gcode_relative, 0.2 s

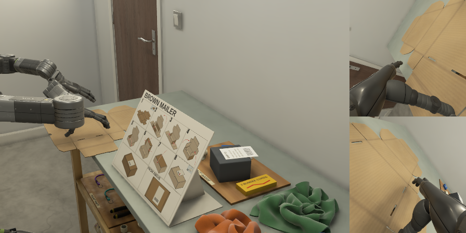R 442 -123 851, 0 -17 -99, 100 6 -1, 96, tips 15 -36 106, 22 130 107, 4 130 108, -13 131 104, -31 124 84. L 483 223 851, 4 19 -98, -97 23 0, 96, tips 80 28 95, 26 -139 102, 4 -145 109, -17 -140 102, -39 -125 83. Base. Camera 50 -1635 1571, 43 81 -39, 88 -47 -1

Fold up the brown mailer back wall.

T1 G91 G1 X-10.7 Y43.9 Z-2.8 A2.9 B-0.1 C2.4 S96.0
T2 G91 G1 X12.9 Y11.4 Z-4.1 A-2.2 B0.5 C-8.0 S96.0
T2 M100 (thumb) 5.5 -1.1 -3.7
T2 M100 (middle) 0.0 -1.8 -1.4
